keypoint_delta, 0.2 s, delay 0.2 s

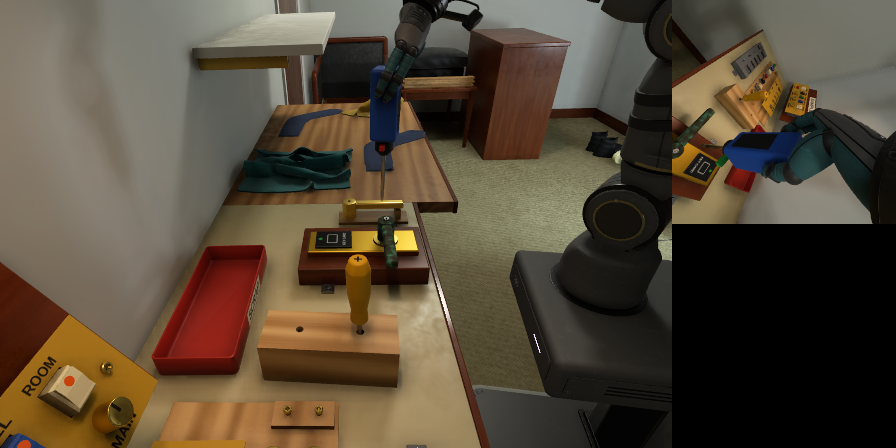R 72 144 604, -43 90 11, -28 -1 -96, 36, tips 13 14 105, 20 62 105, 6 62 106. Base. Camera 487, -2 53 84, 100 3 0

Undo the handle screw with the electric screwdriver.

R509517515501503486509504515t503537486i498481494m499479492 B500500500
